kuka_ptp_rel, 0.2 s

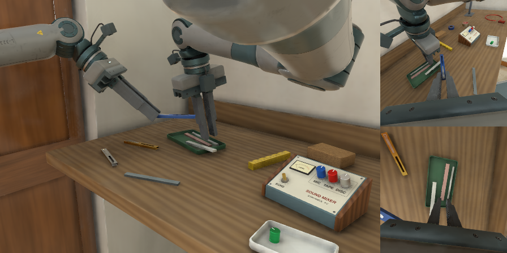R joints 72 34 -68 77 60 -99 6, 746 -328 42, 10 -18 -98, 51 -84 21, 16. L joints 72 8 -70 69 -81 62 -45, 689 -190 110, -7 -74 -67, -100 9 0, 13. Torso joints 660. Camera -44 -266 292, 96 -2 -28, -2 -100 0

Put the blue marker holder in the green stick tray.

R: PTP_REL {A1 2.68, A2 0.95, A3 0.00, A4 3.10, A5 3.86, A6 -1.80, A7 -4.41}
L: GRIP(0.5)
